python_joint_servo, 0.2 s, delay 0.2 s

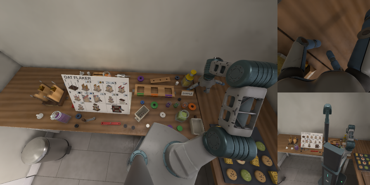R joints 32 -58 43 96 26 33 157, 644 -15 49, 22 -30 -93, -83 -55 -2, 30, tips 0 -24 157, 124 0 138, 0 24 158, -124 0 138. Torso joints 584. Base. Head 34 62. Camera -6 199 757, 39 26 -88, 56 -83 0
arm.servo_j([0.565, -1.020, 0.758, 1.682, 0.455, 0.582, 2.738])
arm.gripper.move(0.030)
arm.move_thumb(0.000, -0.024, 0.157)
arm.move_index(0.124, 0.000, 0.138)
arm.move_middle(0.000, 0.024, 0.158)
arm.move_ring(-0.124, 0.000, 0.138)
torso.move(0.584)
base.move(0.000, 0.000, 0.000)
head.move(0.592, 1.081)

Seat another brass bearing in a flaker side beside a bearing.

arm.servo_j([0.565, -1.019, 0.760, 1.681, 0.457, 0.580, 2.736])
arm.move_ring(-0.125, 0.000, 0.138)
